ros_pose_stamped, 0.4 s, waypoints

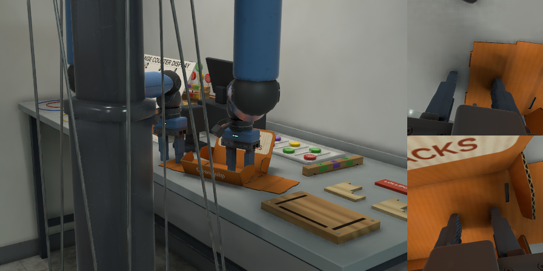R 344 -48 15, 1 0 -100, -8 -100 0, 44. L 360 188 14, -2 -7 -100, -13 -99 7, 50. Base. Camera -890 -682 468, 83 50 -25, 52 -85 0
right_pose: {position: {x: 0.3444, y: -0.0485, z: 0.0147}, orientation: {x: -0.999, y: 0.038, z: -0.005, w: 0.000}}
right_gripper: {position: 0.0438}
left_pose: {position: {x: 0.3599, y: 0.1877, z: 0.0145}, orientation: {x: 0.997, y: -0.066, z: -0.008, w: 0.033}}
left_gripper: {position: 0.0503}
base: {forward: 0.0000, left: 0.0000, turn_left: 0.000}

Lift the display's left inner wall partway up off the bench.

right_pose: {position: {x: 0.3411, y: -0.0505, z: 0.0025}, orientation: {x: -0.999, y: 0.038, z: -0.001, w: -0.001}}
right_gripper: {position: 0.0440}
left_pose: {position: {x: 0.3598, y: 0.1766, z: 0.0110}, orientation: {x: 0.997, y: -0.067, z: -0.008, w: 0.035}}
